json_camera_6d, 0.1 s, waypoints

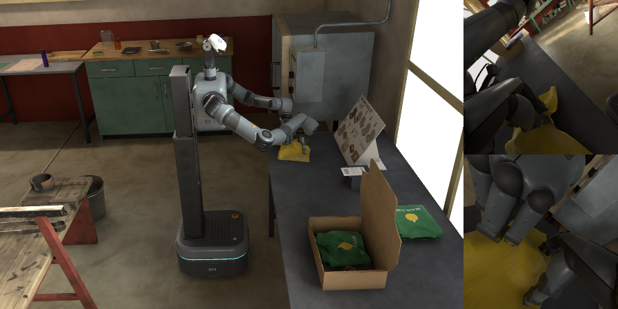R 413 -43 2501, 4 85 52, -3 -52 85, 89, tips 17 -6 123, 28 99 125, 6 100 125, -17 99 121. L 303 -68 2470, 3 88 47, -6 -47 88, 0, tips 16 -35 124, 24 -51 125, 6 -51 125, -13 -48 121. Base. Camera 1210, -4 -87 -48
{"right": {"position": [0.413, -0.043, 2.501], "rotation": [-0.999, 0.050, -0.001, -0.027, -0.523, 0.852], "gripper": 0.089, "thumb": [0.017, -0.006, 0.123], "index": [0.028, 0.099, 0.125], "middle": [0.006, 0.100, 0.125], "ring": [-0.017, 0.099, 0.121]}, "left": {"position": [0.303, -0.068, 2.470], "rotation": [-0.997, 0.060, -0.040, -0.064, -0.471, 0.880], "gripper": 0.000, "thumb": [0.016, -0.035, 0.124], "index": [0.024, -0.051, 0.125], "middle": [0.006, -0.051, 0.125], "ring": [-0.013, -0.048, 0.121]}, "base": [0.000, 0.000, 0.000]}

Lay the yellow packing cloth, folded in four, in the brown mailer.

{"right": {"position": [0.413, -0.039, 2.503], "rotation": [-0.999, 0.049, -0.001, -0.027, -0.523, 0.852], "gripper": 0.089, "thumb": [0.017, -0.006, 0.123], "index": [0.029, 0.100, 0.125], "middle": [0.006, 0.100, 0.125], "ring": [-0.017, 0.099, 0.121]}, "left": {"position": [0.303, -0.068, 2.470], "rotation": [-0.997, 0.067, -0.036, -0.063, -0.474, 0.878], "gripper": 0.000, "thumb": [0.021, -0.071, 0.107], "index": [0.022, -0.030, 0.115], "middle": [0.006, -0.040, 0.119], "ring": [-0.013, -0.048, 0.121]}, "base": [0.000, 0.000, 0.000]}
